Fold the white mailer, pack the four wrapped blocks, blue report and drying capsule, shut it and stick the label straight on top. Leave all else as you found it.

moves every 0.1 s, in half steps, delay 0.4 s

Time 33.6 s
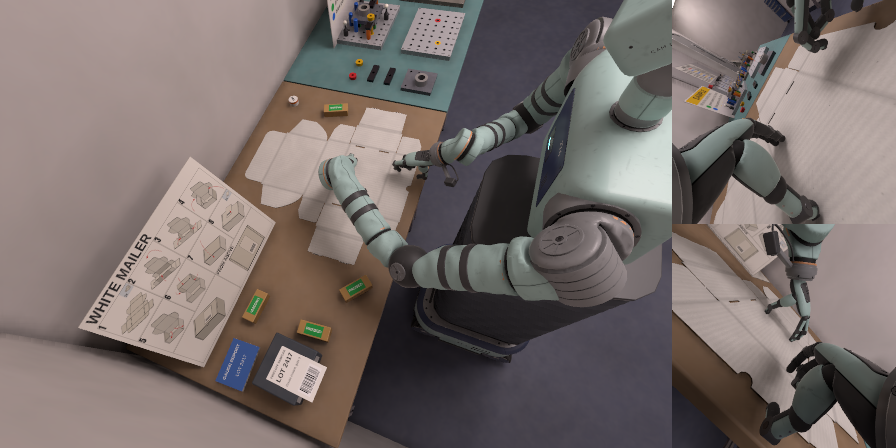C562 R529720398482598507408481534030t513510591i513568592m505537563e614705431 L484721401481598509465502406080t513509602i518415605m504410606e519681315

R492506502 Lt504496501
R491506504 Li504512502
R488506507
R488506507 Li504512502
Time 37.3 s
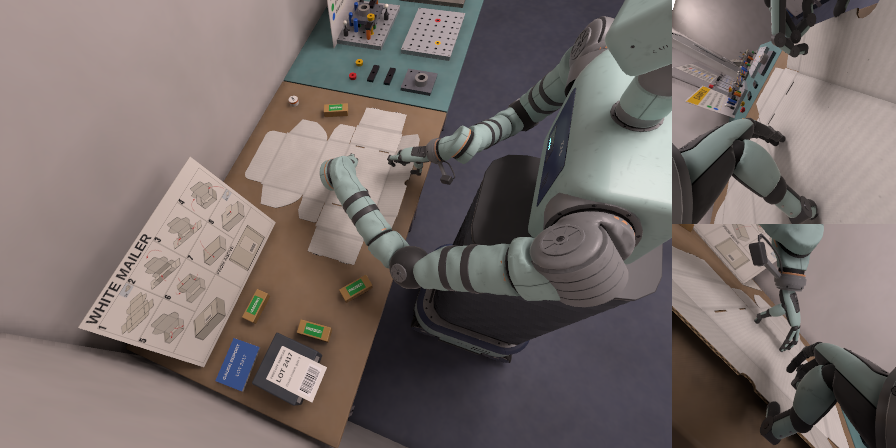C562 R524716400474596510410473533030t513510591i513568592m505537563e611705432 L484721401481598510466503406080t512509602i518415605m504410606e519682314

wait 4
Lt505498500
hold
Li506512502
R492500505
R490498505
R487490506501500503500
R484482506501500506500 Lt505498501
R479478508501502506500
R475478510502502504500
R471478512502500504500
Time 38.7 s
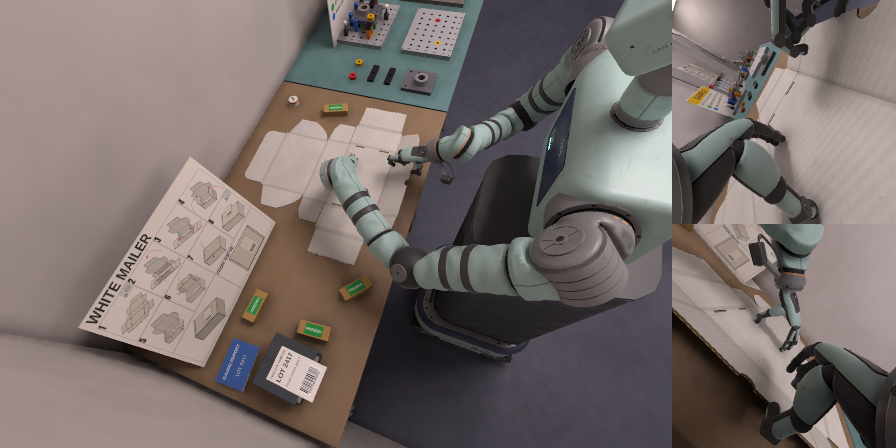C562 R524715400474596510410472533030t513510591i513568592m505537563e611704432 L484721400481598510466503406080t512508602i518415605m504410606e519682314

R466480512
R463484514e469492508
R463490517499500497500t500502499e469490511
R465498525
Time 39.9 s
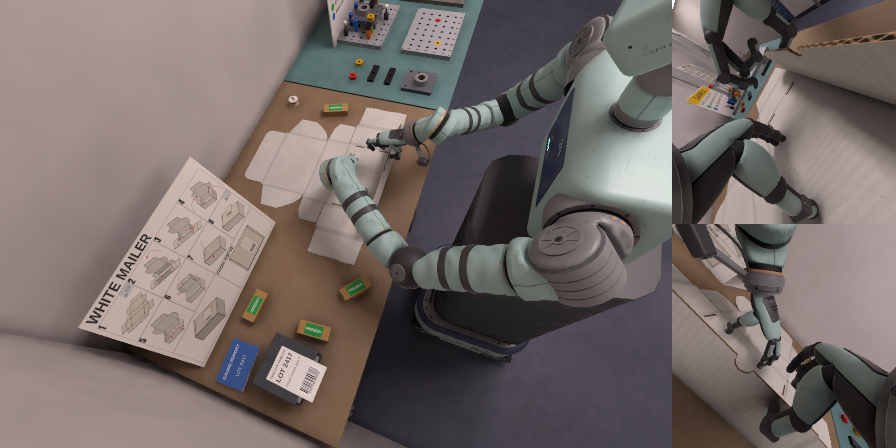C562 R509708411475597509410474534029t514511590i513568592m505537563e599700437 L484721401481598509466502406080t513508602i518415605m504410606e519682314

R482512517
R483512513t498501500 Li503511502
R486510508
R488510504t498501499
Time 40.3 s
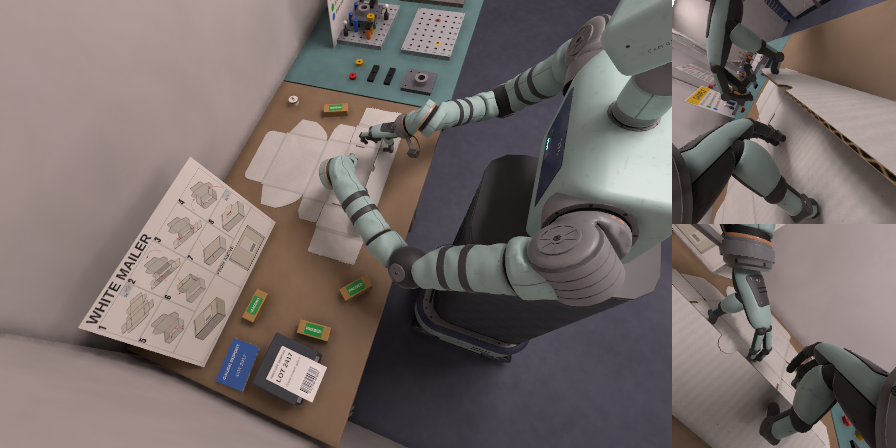C562 R504711419476597509409475534030t513510591i513568592m505537563e597697442 L484721401481598509465502406080t513508602i519415605m504410606e519682314

R488512504t498502499
Li503511502
R497506505t499503499
R513492499
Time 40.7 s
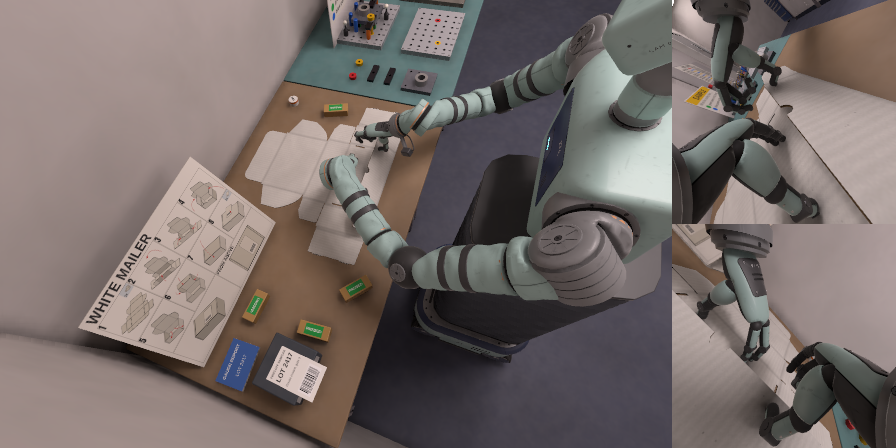C562 R501713420476597509409475534031t513509591i513568592m505537563e596696443 L484721400481598509465502406080t513508602i518416605m504410606e519682314

R535482489
R563480479e545516496
R578486478499494502500e559514504
R572498491500484500500t501500500e566500527 Lt501499500i501510502
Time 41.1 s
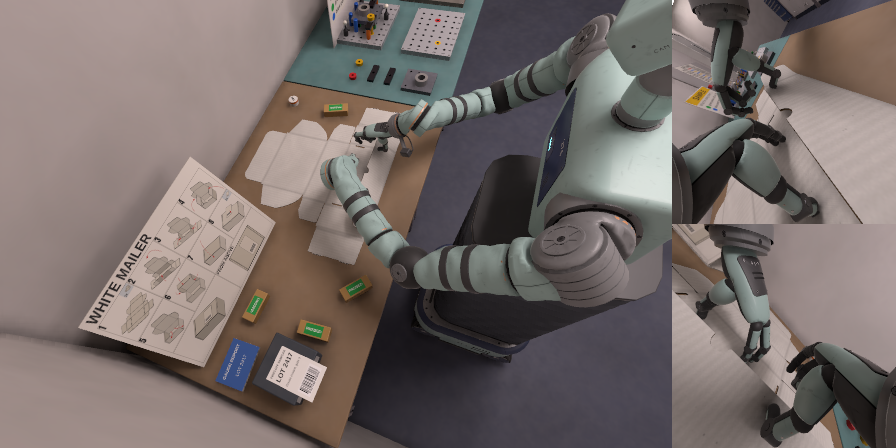C562 R502713420477597509409475534030t512510591i513568592m505537563e597697442 L485721400481598509465502406080t514508602i518416605m504410606e519682314

R554510504500476500500t501499500e560480550
R534514517500470500500e550460567 Li501510502
R521512523499466497500
R517510525498464499500
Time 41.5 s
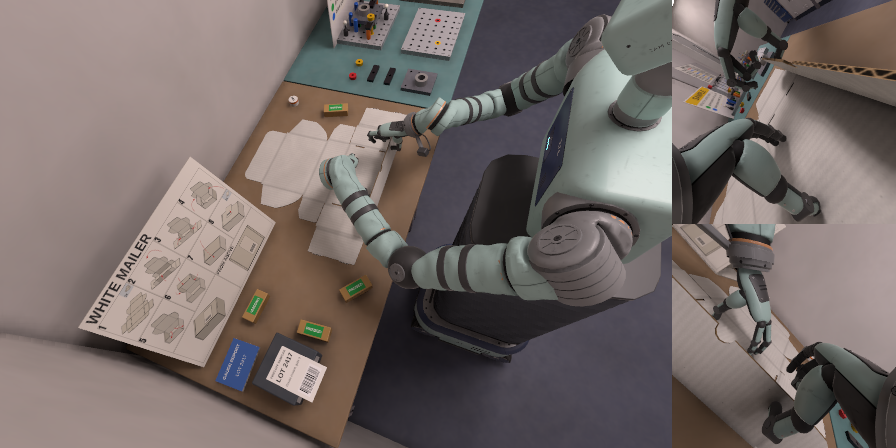C562 R515710417475597508408474530028t511512590i513568592m505537563e609699444 L484721400481598509465502406080t515508602i519416606m504410606e519682314

R516510527500464500500
R517512525500466500500t501499500 Lt501498500i501510501
R515510524498466499500
R514508523498468499500 Li500510501
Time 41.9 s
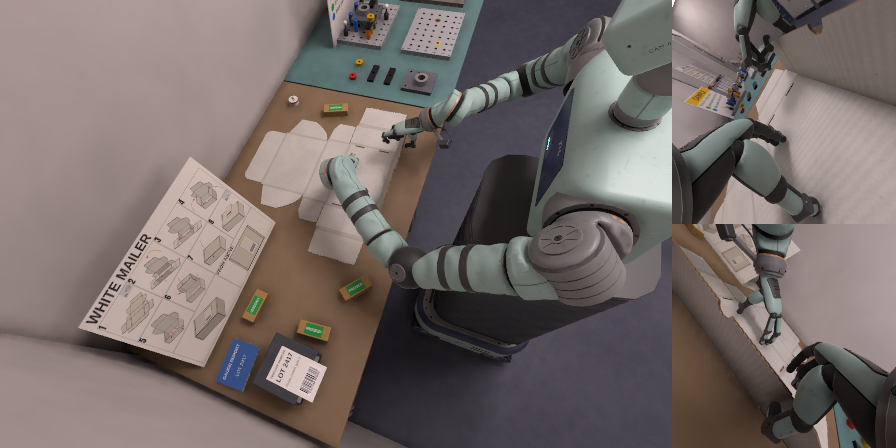C562 R522713420474597503404474508029t512511590i513568592m505537563e618689459 L484721401481598509465502406080t515508602i519416606m504410606e519682314

R512506519500474500500 Li500510502
R505502510
R499500502498496499500
R498498499
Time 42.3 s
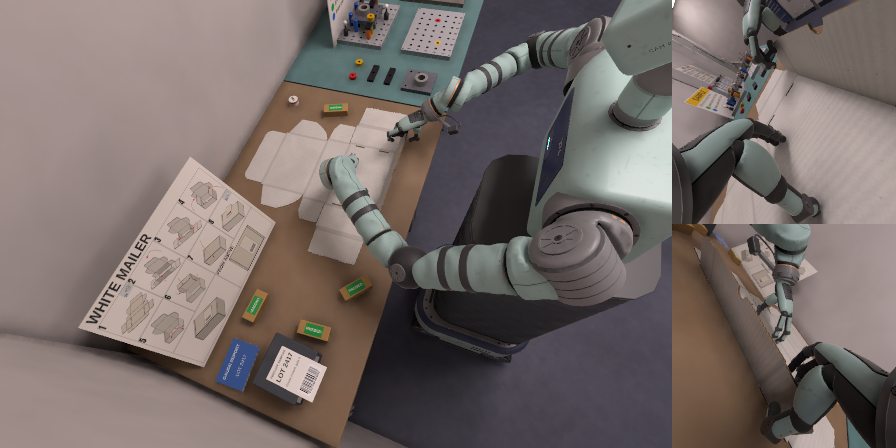C562 R526716426475597496405474483029t513511591i513568592m505537563e623675470 L485721401481598509465502406080t515508602i518416605m504410606e519682314

hold
Lt501499501
hold
hold
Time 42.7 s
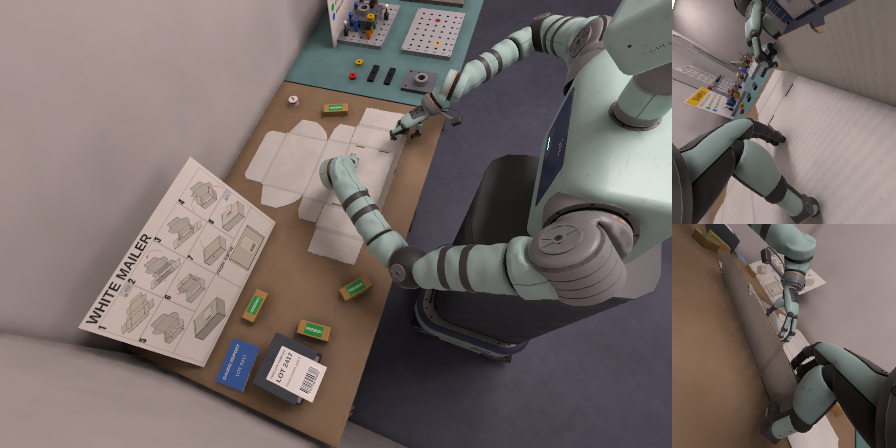C562 R527716428475597493407474475029t513511591i513568592m505537563e623671473 L485721400482598509465502407080t514508602i518417606m504410606e519682314

Lt501498500
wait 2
R484496506500492500500
R468492513500482500500
R466488509500474500500
R467484503500468500500
R471484498500464500500t499500500
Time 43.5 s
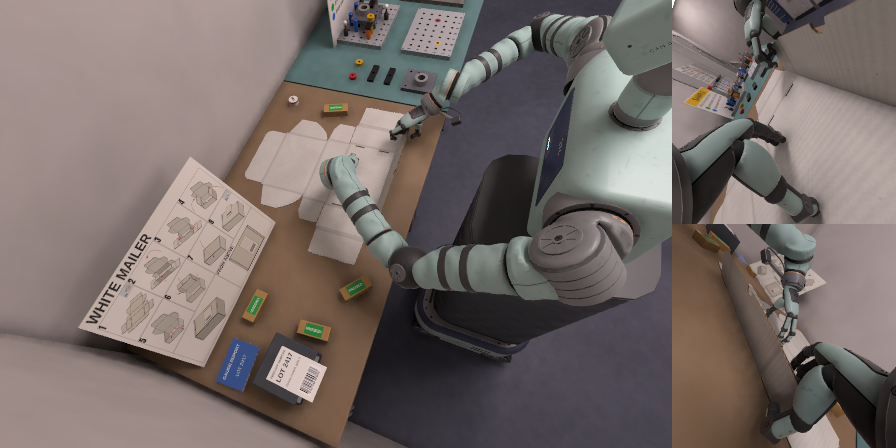C562 R527716428475597493407474474029t513511591i513568592m505537563e621670474 L485721400481598509465502406080t514508602i518417606m504410606e519682314

R473484494498464499500t499500500
R473486490501466498500
R471490486501466498500
R474492481500464500500
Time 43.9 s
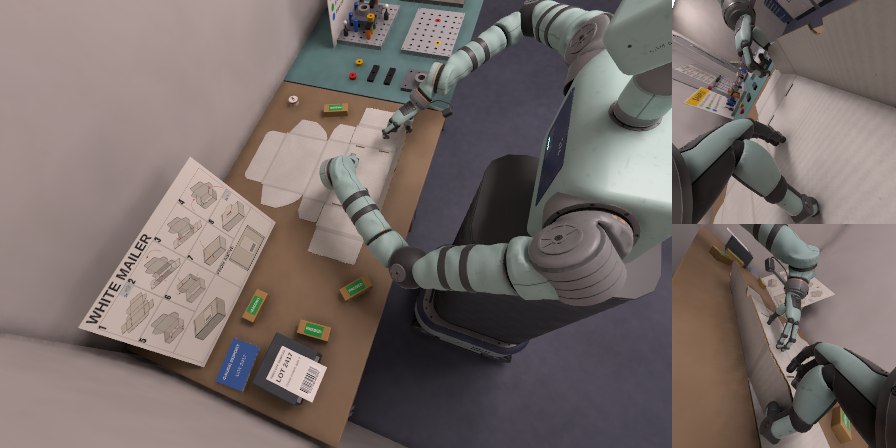C562 R519714429477597488416474452030t513510591i513568592m505537563e609657479 L485721401481598509465502406080t514508602i518417606m504410606e519682314

R476494475500462500500
R479498473498462499500
R482500469498464499500 Lt500499501
R484502466500464500500e453516477
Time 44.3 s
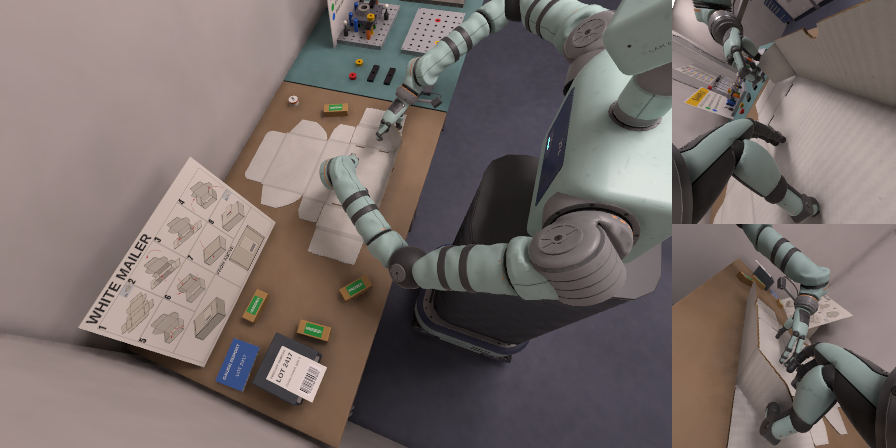C562 R514712427481597483429475434030t513510591i513568592m505537563e599653478 L485721401482598509465502407080t514508602i518417606m504410606e519682314

R485504460500466500500e451512473
R489510443500478500500 Lt500498500
R494516432500490500500
R504516441
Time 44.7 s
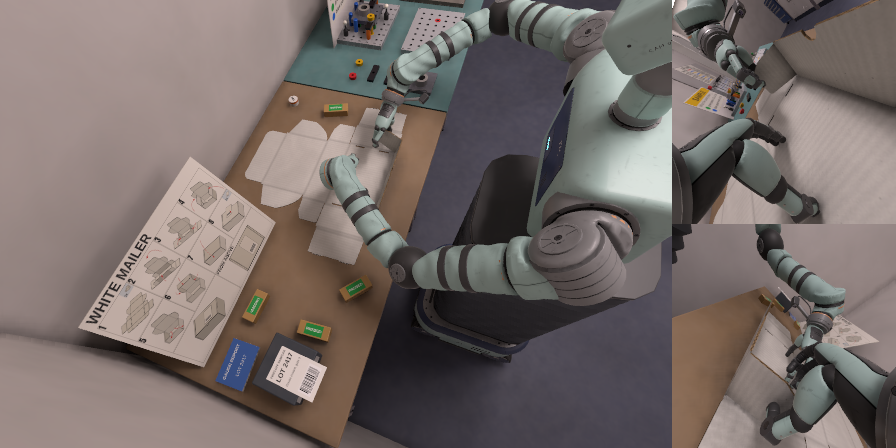C562 R510712421487597478451474417030t513510591i513568592m505537563e589659473 L485721401482598509465502406080t514508602i518417606m504410606e519682314

R515514455
R517510470t502502500
R511506483t501501500
R501498503
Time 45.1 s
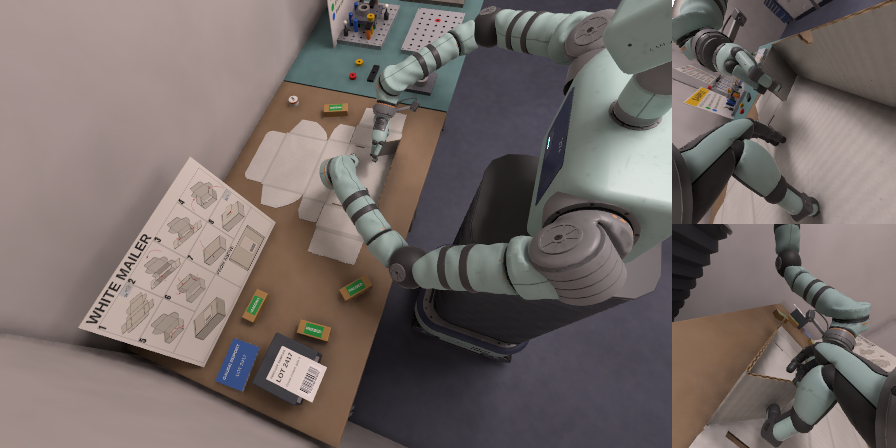C562 R509715407490597476464474410031t511509591i513568592m505537563e583662468 L485721401482598509465502406080t514508602i518417606m504410606e519682314

R489490524
R484484547
R486480562t501500500
R492480573
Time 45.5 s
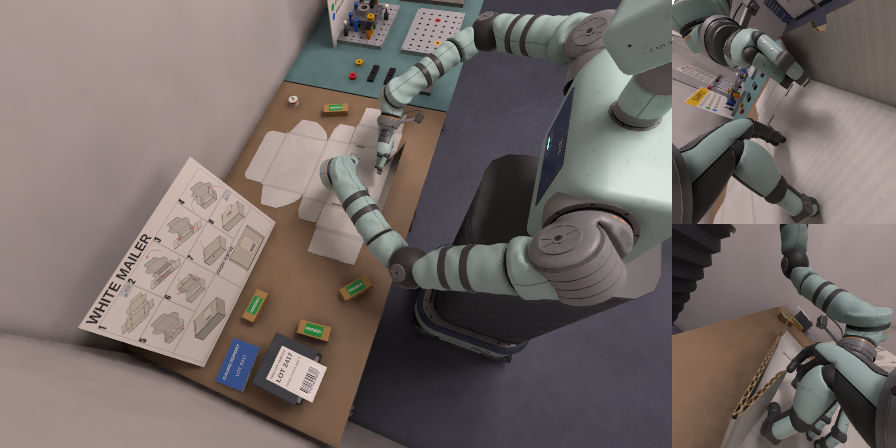C562 R511717403490597476464474410029t512511591i513568592m505537562e583663468 L485721400481598509465502406080t514507602i518417606m504410606e519682314

R498480574
R497484564t500499500e507482512
R494488551
R494492527
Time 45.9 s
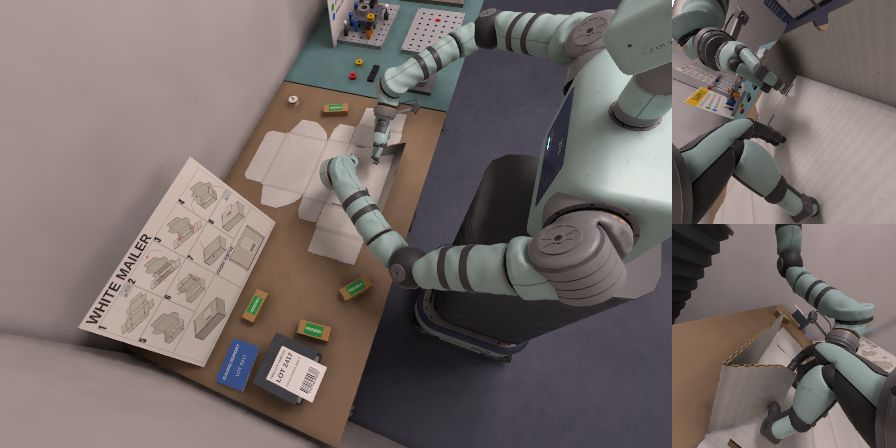C562 R508714415490597476464474411029t513511591i513568592m505537562e585661470 L485721400482598509465502406080t514507602i518417606m504410606e519682314

hold
hold
hold
hold
